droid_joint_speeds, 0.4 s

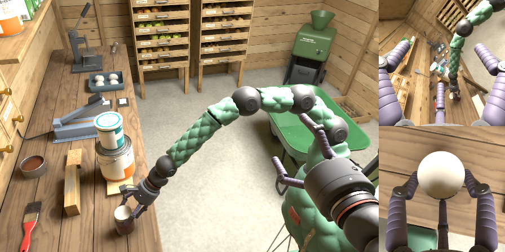R joints 4 45 29 57 -27 10 151, 797 -168 71, 64 15 -76, 57 -75 33, 71. L joints 9 6 1 91 64 100 59, 433 123 615, -9 -99 -7, -94 11 -34, 102. Torso joints 288. Camera 731 443 958, -20 -75 -63, -97 24 1

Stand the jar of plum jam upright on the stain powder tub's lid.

[-0.06, -0.19, -0.06, 0.11, 0.10, 0.14, -0.06, 0.40, 0.00, -0.01, 0.00, 0.01, 0.00, 0.00, 0.00, 0.00, 0.000]
